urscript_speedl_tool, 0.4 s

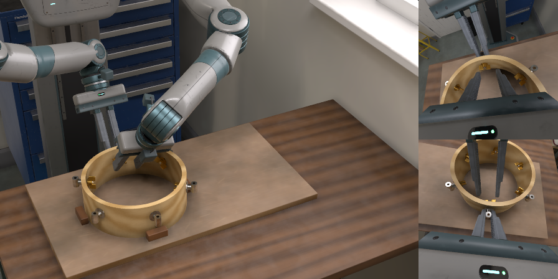R -239 1072 1459, 25 83 -50, -90 0 -44, 15. L -199 1066 1400, -38 80 45, 88 18 43, 46. Camera 1152, 0 58 82, 100 -1 0

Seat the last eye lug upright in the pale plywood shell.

speedl(in_tool([0.000, 0.001, 0.000, 0.00, 0.00, 0.00]), a=5) # right
rq_move(255) # right
speedl(in_tool([0.026, 0.013, 0.009, -0.17, -0.02, -0.13]), a=5) # left
rq_move(254) # left
